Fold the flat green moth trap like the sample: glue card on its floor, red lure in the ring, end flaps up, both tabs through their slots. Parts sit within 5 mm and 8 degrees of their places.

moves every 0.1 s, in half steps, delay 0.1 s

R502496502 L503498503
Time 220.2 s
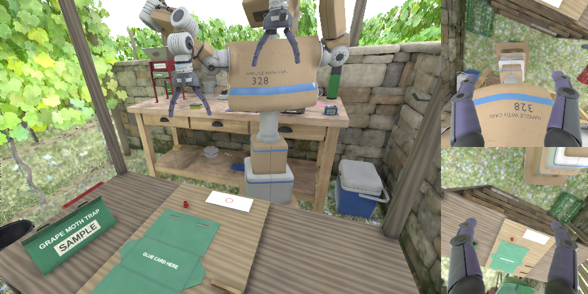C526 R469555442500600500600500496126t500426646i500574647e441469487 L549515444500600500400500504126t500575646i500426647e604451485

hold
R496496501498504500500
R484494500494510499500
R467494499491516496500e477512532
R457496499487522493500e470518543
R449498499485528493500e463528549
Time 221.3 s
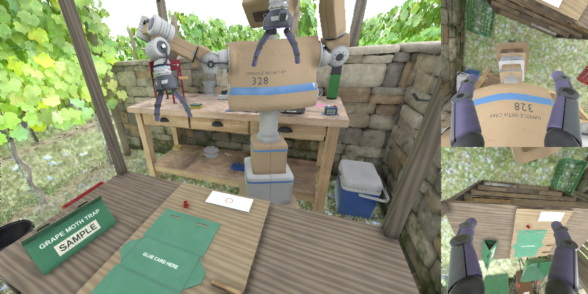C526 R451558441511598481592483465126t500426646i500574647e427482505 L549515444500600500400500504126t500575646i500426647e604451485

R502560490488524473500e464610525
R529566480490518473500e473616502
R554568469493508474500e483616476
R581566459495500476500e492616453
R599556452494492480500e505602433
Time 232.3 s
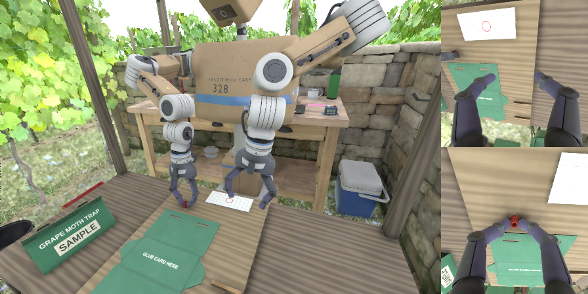C526 R466612383496599490592500461011t500486646i500513647e438515426 L512591358484598507590518460067t500542646i500459647e570496373

R499490504t500509496i500487494 L485516542490558506500
R499480506i500487494e498484498 L482520551488574508500
R494464519e487470505 L479522559486584509500e483510502
R489454532 L478526563485592511500e481512502
R483462549t500509497 L477526565485594513500e482520500
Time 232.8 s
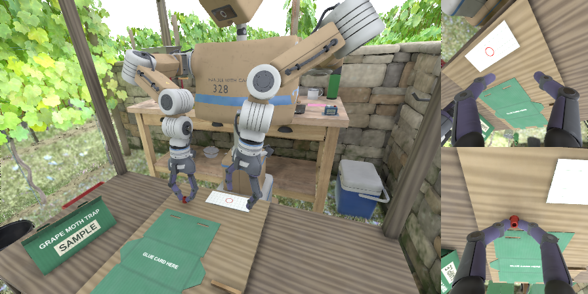C526 R465608386496599490592500461009t500487646i500512646e437512426 L508596369482598507551516415067t500542646i500459647e568497374

R478480561 L479528567483596513500e479520502
R475502566 L480524561483588513500e476512505
R477516565 L482522553485578511500
R482524555 L486516544488562510500
R487526540 L491512533490546506500
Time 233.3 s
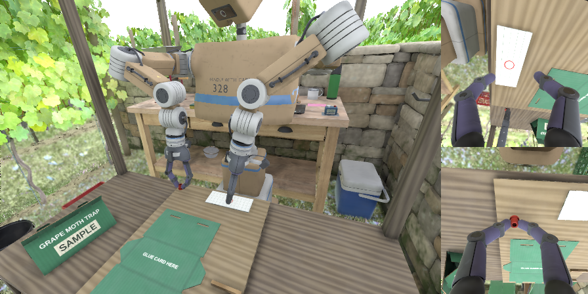C526 R459607400496599490592500461009t500487646i500512646e425508431 L502603384478597509476504403067t500542646i500459647e562499375

R493522521 L497504516495524503500
R498520510
R502514502 L502498502
R502508500
hold
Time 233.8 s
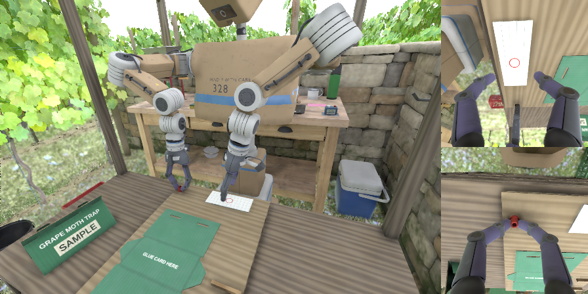C526 R457612404496599490592500461009t500487646i500512646e422512433 L501604387478597510461500408067t500542646i500459647e559500376

R502500502
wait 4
L502498500
hold
hold
hold
R502498502t500504498i500494498 L502520500
R502496502t500501500i500499500 L502540500e500546492
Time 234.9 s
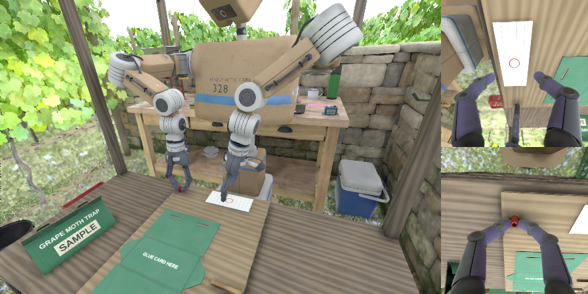C526 R457613404496599490592500461009t500487646i500512646e422513432 L501604386478597510462500408067t500542646i500459647e559500376

R502490502t500498500i500502500 L502542502e500550492
R502482502t500496500i500504500 L502530502
R502472500t500493500i500506500 L502518502
R502466500i500506500 L502514502
R501470486498500502500t500497500i500504500 L502508502
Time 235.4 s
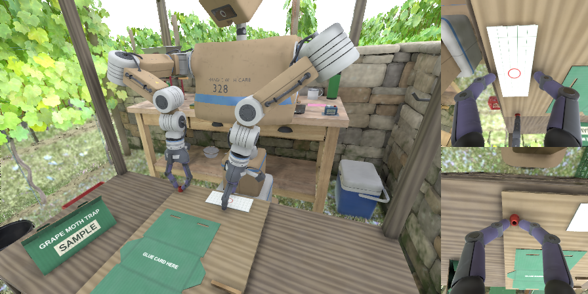C526 R458610404496599490592500461017t500483646i500516647e422511433 L501613386478597510461501408067t500542646i500459647e559509374

R501480467493500503500
R502488445489500504500
R503494433486500507500
R502498425484500509500
R503498421482500508500e541504480
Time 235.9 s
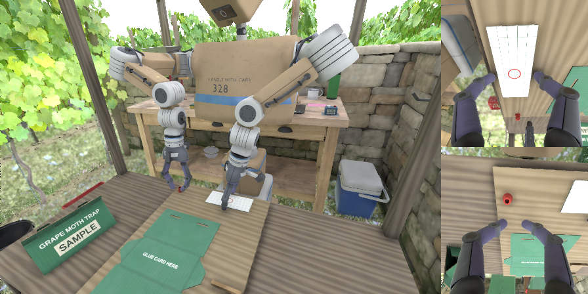C526 R458605393493598484592500461024t500479646i500520647e426509431 L501613386478597510461500408067t500542646i500458646e559509374

R503500423482500506500
R503502431484500507500
R502512443487502505500 Lt500501500
R503520460489500504500
R500514480493500503500
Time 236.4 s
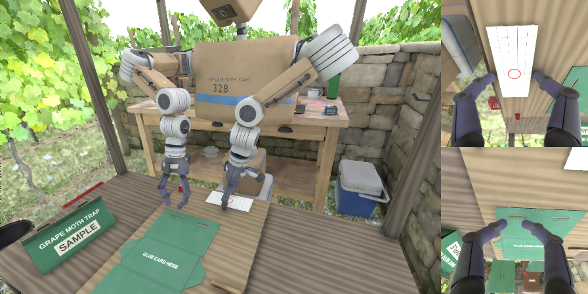C526 R459607374487595471592500460024t500479646i500520647e435511427 L501613386478597510461500408067t500542646i500458646e559509374

Li500500501
hold
hold
R502498502t500505500i500495500 L502502502t500488500i500512501
R502500502 L502498502
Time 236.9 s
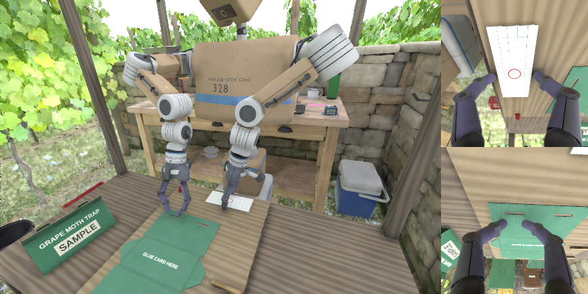C526 R459609371486594469592500460024t500480646i500520647e437513426 L501613386478597510461501408067t500542646i500459646e559509374

Rt500505500i500495500 Lt500488500i500512500
Rt500505500i500495500 L502498500498500502500i500505500
R500498502t500501499i500497499 Lt500497500i500506500
R500500502t500505498i500492497 Lt500499500i500502500
Rt500501500i500498499 Lt500496499i500507499
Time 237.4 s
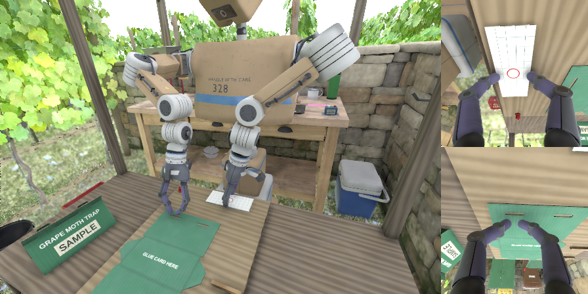C526 R459609371486594469592500460010t500486645i500513646e437514426 L501613386477597510461500408046t500529646i500467647e559509374

R502500502t500504499i500494498 Lt500493498i500512497
Rt500506498i500492497 Lt500492498i500514497
R502500502t500498501i500503502
R500506502t500500501i500500501
R499514504t500496502i500505503
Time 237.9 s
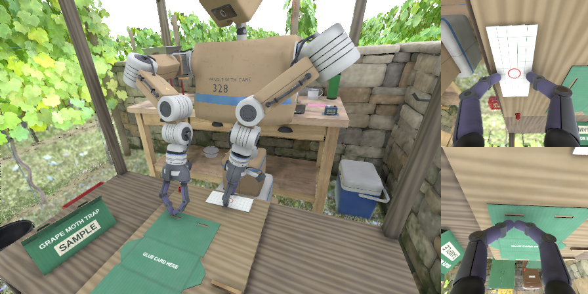C526 R459610371486594469592500460001t500490645i500508645e437514426 L501613386477597509461500408043t500528646i500469647e559509374

R499514504t500499501i500502501 L500492502
R503510505 L500484498
R509504514 L505466485
R521502527 L512454466
R532500542 L514460446
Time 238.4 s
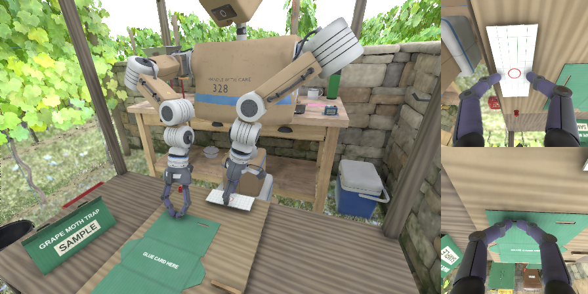C526 R460613373486594468592500460005t500489646i500511646e438516426 L502609384477597509461500408043t500528646i500469647e560506374

R543500557e507496497 L518474430e533498489
R550500569e509494496 L522488419
R555500574 L525494415e523518491
R557500576 L523496417e511522494
R555500576 L520498427498502500500e507520495
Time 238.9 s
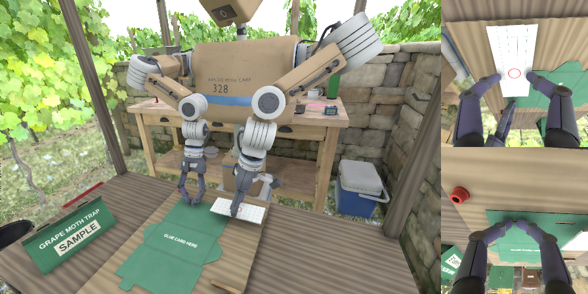C526 R471613387486594468592500461005t500489646i500511646e440515425 L507604365477597510461500408043t500528646i500469647e568505372

R553500573 L517498440e498516500
R549500566i500501500 L513498458e494506501
R538500551 L505496479e491506502
R526498539 Le494504501
R515492526
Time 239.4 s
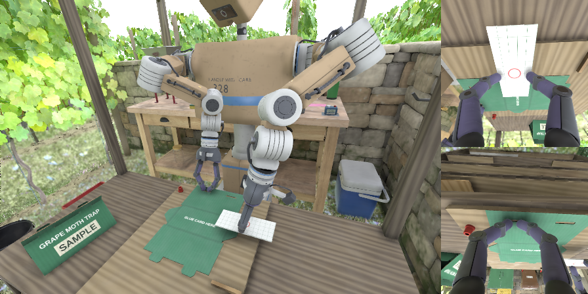C526 R482613403486594468592500461006t500489646i500511646e448517424 L511605353477597509460500408043t500528646i500469647e569507371

R506482511
R501468504500498500500e500468500
R500456502e504450501
R500468502e500462502
R499486504e498486502
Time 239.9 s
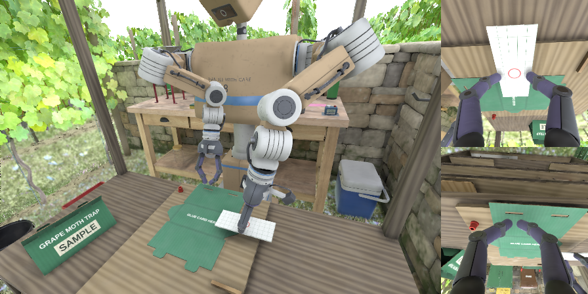C526 R483607404487594468592500461007t500488646i500511646e451511424 L511605353478597509460499408043t500528646i500469647e569507371

hold
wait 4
L499496504
hold
hold
R481486502502496498500t500488500i500512500 L487500512
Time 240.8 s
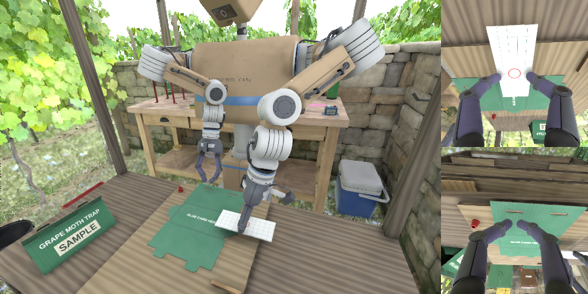C526 R483606405487594468592500461007t500488646i500511646e451509424 L511604353477597509460499408043t500528646i500469647e569507371

R461476502504490499500t500486500i500514500 L474502517
R436480502507482497500i500512500 L458504523
R423490504509478498500 L448506530
R418496502509476498500 L441508536500502500500
R422498501509478498500 L436508537
